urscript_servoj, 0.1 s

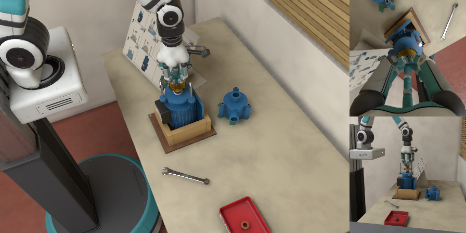R joints 14 14 129 1 37 167, 449 -93 260, 0 0 -100, -100 1 0, 6, tips 0 -11 147, 11 -4 147, 7 9 147, -7 8 146, -12 -4 148. Torso joints 750. Base. Camera 230 -786 973, 17 60 -78, 93 -37 -8
servoj([0.2402, 0.2436, 2.2461, 0.0102, 0.6487, 2.9072])
rq_move(245)
set_thumb([0.000, -0.011, 0.147])
set_index([0.011, -0.004, 0.147])
set_middle([0.007, 0.009, 0.147])
set_ring([-0.007, 0.008, 0.146])
set_little([-0.012, -0.004, 0.148])
set_torso([0.750])
set_base([0.000, 0.000, 0.0000])

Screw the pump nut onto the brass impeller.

servoj([0.2380, 0.2342, 2.2441, 0.0080, 0.6655, 2.8897])
rq_move(255)
set_thumb([0.000, -0.008, 0.145])
set_index([0.010, -0.003, 0.146])
set_middle([0.003, 0.005, 0.144])
set_ring([-0.005, 0.006, 0.144])
set_little([-0.011, -0.003, 0.147])
